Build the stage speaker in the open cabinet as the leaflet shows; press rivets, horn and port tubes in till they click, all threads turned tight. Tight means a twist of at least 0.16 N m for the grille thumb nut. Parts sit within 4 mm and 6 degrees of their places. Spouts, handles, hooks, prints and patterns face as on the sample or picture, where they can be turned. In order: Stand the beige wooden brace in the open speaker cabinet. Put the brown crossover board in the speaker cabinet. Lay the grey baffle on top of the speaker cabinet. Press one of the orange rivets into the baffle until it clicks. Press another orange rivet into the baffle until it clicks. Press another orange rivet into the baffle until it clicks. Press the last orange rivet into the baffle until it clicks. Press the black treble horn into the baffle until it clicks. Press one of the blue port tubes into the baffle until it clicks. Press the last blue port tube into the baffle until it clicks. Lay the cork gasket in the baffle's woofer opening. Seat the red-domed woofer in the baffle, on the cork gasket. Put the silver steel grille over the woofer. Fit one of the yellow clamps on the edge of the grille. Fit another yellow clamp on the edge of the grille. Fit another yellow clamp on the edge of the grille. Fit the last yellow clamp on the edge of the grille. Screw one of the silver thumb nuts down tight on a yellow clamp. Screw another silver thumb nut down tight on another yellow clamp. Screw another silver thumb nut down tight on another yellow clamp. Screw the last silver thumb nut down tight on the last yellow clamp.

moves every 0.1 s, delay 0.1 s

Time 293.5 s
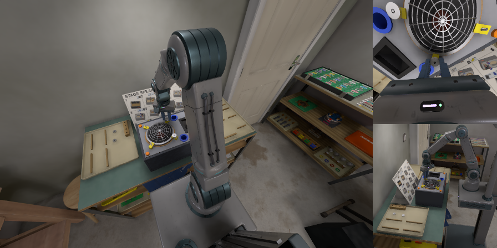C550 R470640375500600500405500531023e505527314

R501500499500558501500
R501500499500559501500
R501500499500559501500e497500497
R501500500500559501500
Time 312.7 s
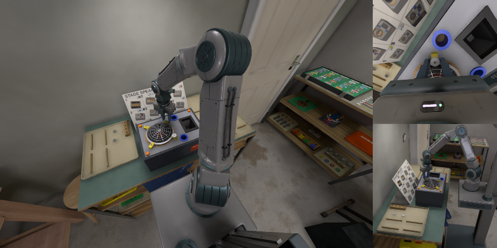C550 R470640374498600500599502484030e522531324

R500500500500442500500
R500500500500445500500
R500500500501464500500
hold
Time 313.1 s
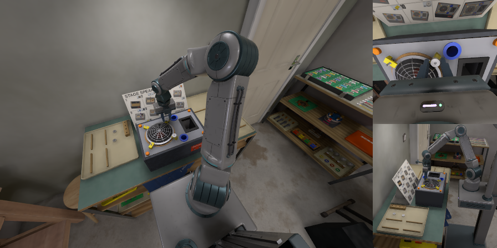C550 R470640374498600500585501552030e527533327

R499500499500498500500
hold
hold
hold
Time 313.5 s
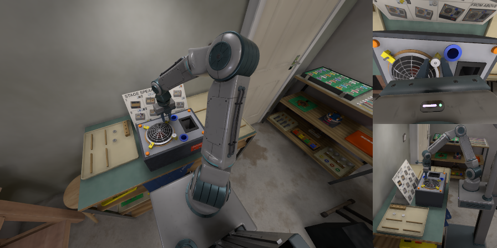C550 R470640374498600500584501554030e528533327

hold
R500500500500523500494
R500500500500546500500
R500500499500558500494
R500500499500559500500
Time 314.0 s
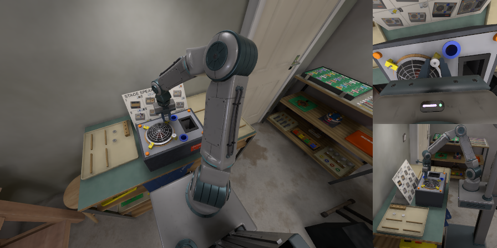C550 R470640375499600501599501516023e523531325

R500500499500559500494
R500500499500559501500
R500500499500558501500
R499499500500558501500
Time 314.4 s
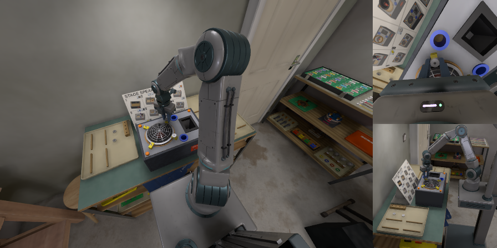C550 R470640374499600501579501438023e517529321

R499499500500559501500
R499499500500559501500
R499499500500559501500
R499499500500559501500
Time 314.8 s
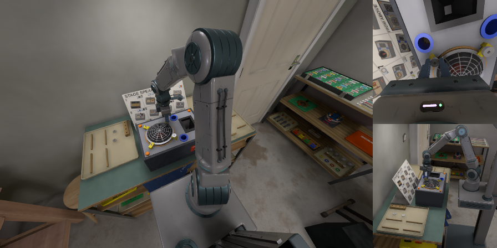C550 R470640374500600501508501400023e512528318

R499499500500559501500
R499499500500559501500
R499499500500559501500
R500499500500559501500
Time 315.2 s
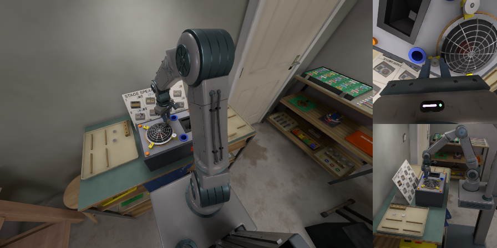C550 R470640374500600500432500427023e508528316

R500499500500558501500
R500499500500558501500
R500499500500559501500
R500499500500559501500
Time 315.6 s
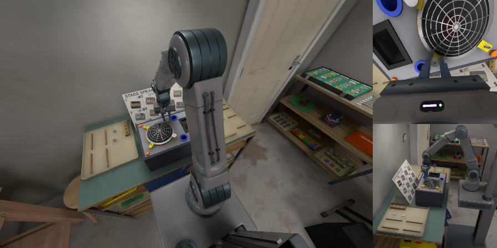C550 R470640374500600499400500500023e505528314

R500499500500559500500
R500499500500559500500
R500499500500559500500
R500499500500559500500e496499496
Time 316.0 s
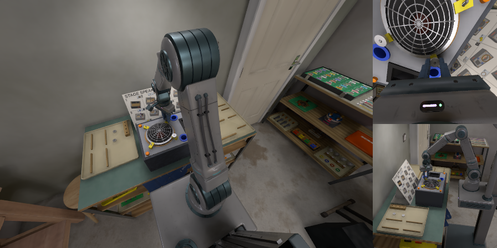C550 R470640374499600499433500574023e501528313

R500499500500559500500
R500499500500559500500
R500499500500558500500
R500499500500558500500
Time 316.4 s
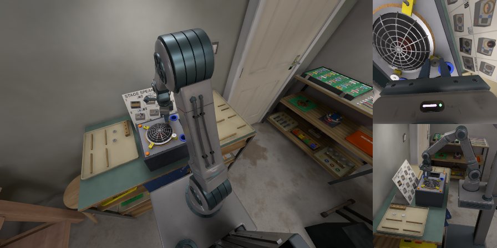C550 R470641374498600499510501600023e498528311

R500499500500559500500
R500499499500555500500
R500498499500536500500
hold
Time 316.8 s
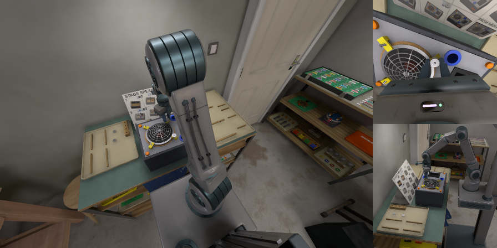C550 R470641374498600500577501564023e495528309

hold
R500498499500500500500
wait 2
R500498499500478500510
R500499499500456500507
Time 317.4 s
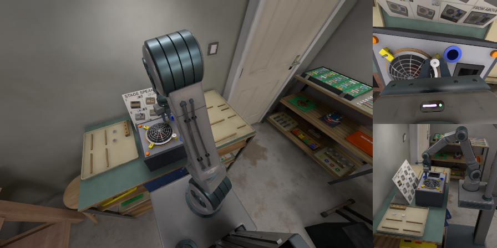C550 R470641374498600500579501561024e495528309

R501499500500445500500
R501500501500445500500
R500500500500445500500
R500500499500444500500
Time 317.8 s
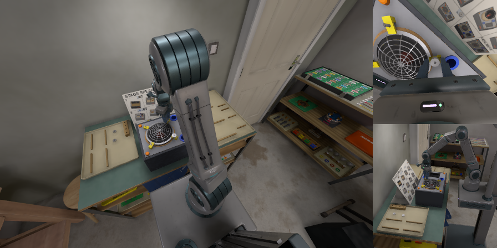C550 R470640374498600500516501599030e499528311

R500500500500444500500
R501500500500445500500
R500501500500445500500
R500500500500445500500
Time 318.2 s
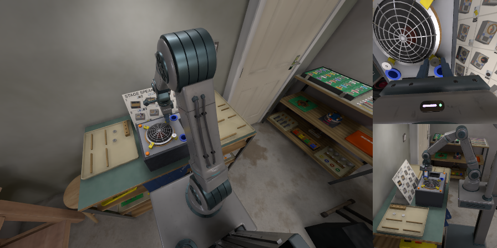C550 R470640374499600499442500581030e502528313

R500500500500444500500
R501500500500444500500
R500500500500445500500
R500500500500445500500
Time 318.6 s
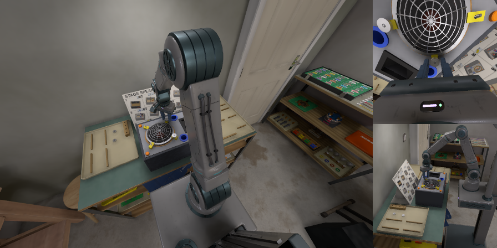C550 R470640374499600500401499516030e505528314

R500500500500445500500
R500500500500445500500e511500506
R500500500500444500500
R500500500500444500500
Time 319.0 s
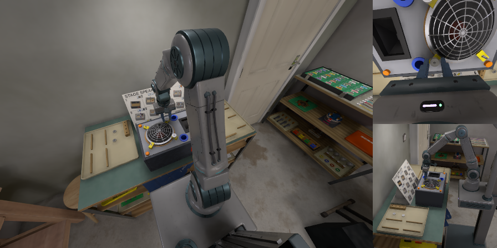C550 R470640374499600500418499442030e509528317

R500500500501445500500
R500500500501445500500
R500500500500445500500
R500500500500445500500
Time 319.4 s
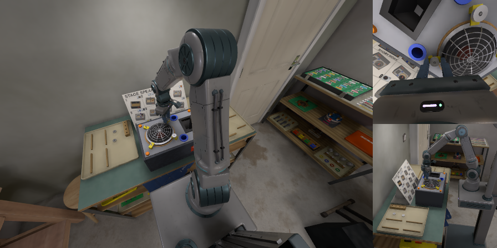C550 R470640374499600501483501401030e512528318

R500500500500445500500
R500500500500444500500
R500500500500444500500
R500500500501448500500
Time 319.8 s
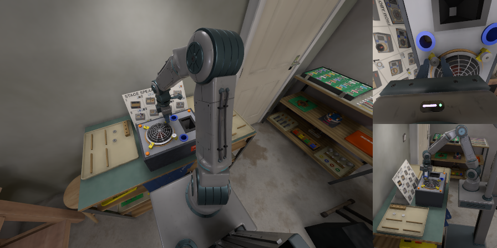C550 R470640375499600500557501418030e517529321

R500500500501467500500
R500500500500487500500
hold
R500500500500500500500
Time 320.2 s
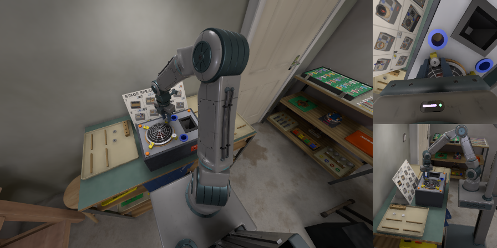C550 R470640374499600501585502447030e518530322

R500500500500504500494
R500500500500522500500
R500500500500543500494
R500500500500554500500
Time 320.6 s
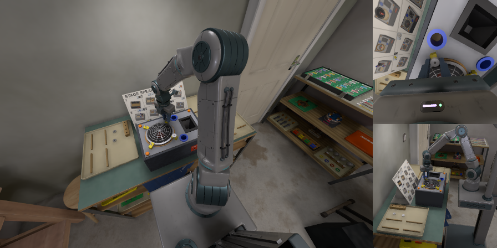C550 R470641374499600501572501431023e516529320

R500500500500557500500
R500500500500557500500
R500500500500557500494
R500499500500557500500
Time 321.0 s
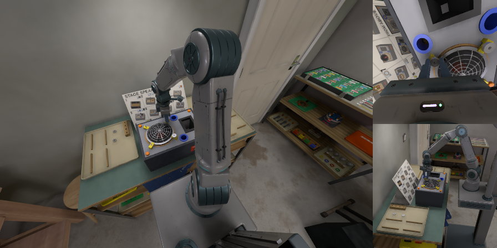C550 R470641375500600501501501400023e512528318

R500499500500557501500
R500499500500557501500
R500499500500557501500
R500499500500557501500
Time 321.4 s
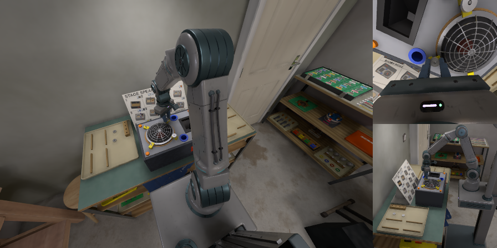C550 R470641374500600501429500430023e508528316

R500499500500557501500
R500499500500557501500e496500497
R500499500500555502500
R500499500500547502500
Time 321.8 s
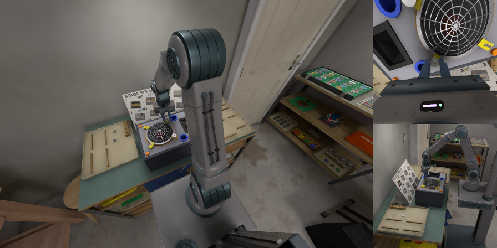C550 R470641374501600500400501502023e505528315

R500499500500538502500
R500499500500533502500
R500499500500532502500
R500499500501532501500
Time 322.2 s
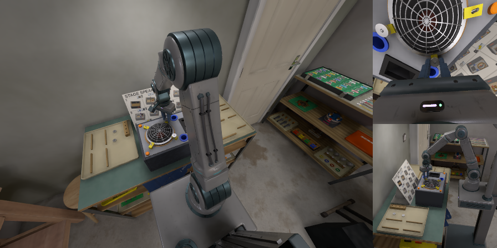C550 R470641374500600499415501553023e503528314

R500499500501532501500
R500499500501532501500
R500499500501532501500
R500499500501532501500
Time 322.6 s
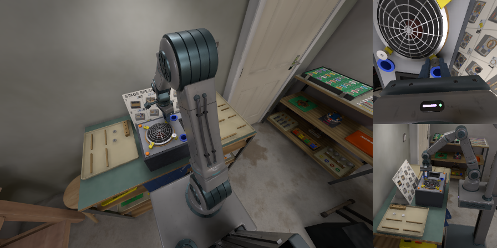C550 R470641374499600499447501585023e501528313

R500499500501532501500
R500499500501533500500
R500499500501533500500
R500499500501533500500
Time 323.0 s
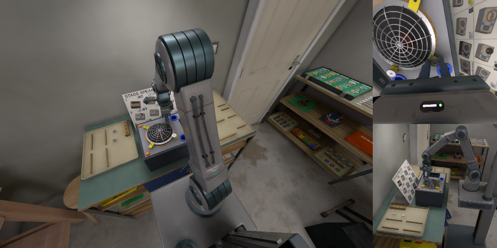C550 R470641374499600499488501599023e499528312

R500499500501531500500
R500499500501522500500
hold
hold
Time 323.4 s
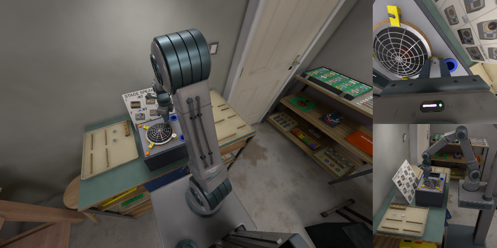C550 R470641374498600499521501598023e498528311

hold
R500499500500501500510
R500499500500501500507
hold
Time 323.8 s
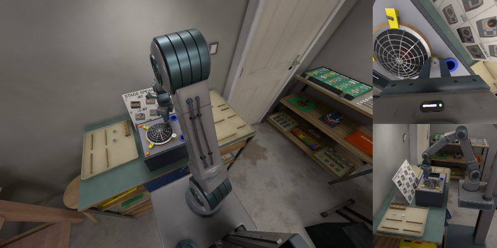C550 R470640375498600499522501597033e498528311

hold
R500500499501488500500
R500500499501465500500
R501500500500448500500
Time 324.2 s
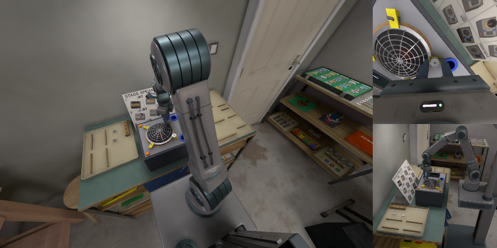C550 R470640374498600500512500599030e499528311

R501500501500442499500
R500500501500441499500
R500500500500441500500
R500500500500441500500
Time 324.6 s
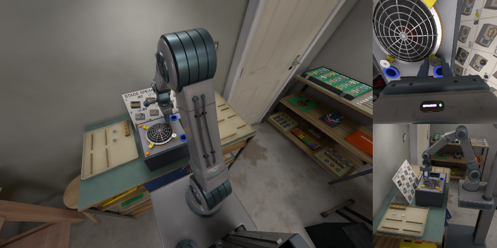C550 R470640374499600500436500577030e502528313

R501500500500441500500
R500500500500441500500
R500500500500441500500
R500500500500441500500
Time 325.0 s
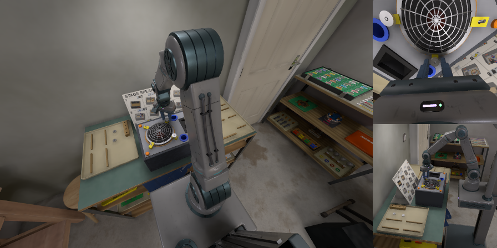C550 R470640375499600500400499504030e505528315

R500500500500441500500
R500500500500441500500e512500506
R500500500500441500500
R501499500500453500500
